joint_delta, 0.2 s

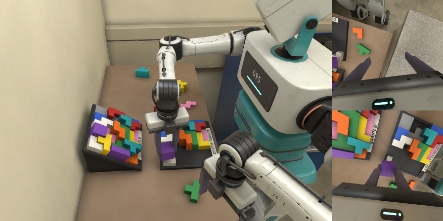R joints 86 10 -83 91 85 -96 -14, 425 19 98, 1 0 -100, -100 -10 -1, 46. L joints 96 72 -85 132 98 -97 80, 329 282 138, 0 0 -100, -34 94 0, 128. Torso joints 381. Base. Camera 526 560 778, -13 -73 -67, -99 17 1

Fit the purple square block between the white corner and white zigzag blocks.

R490567509572505493574490 L500500500500500499500500 B500500500
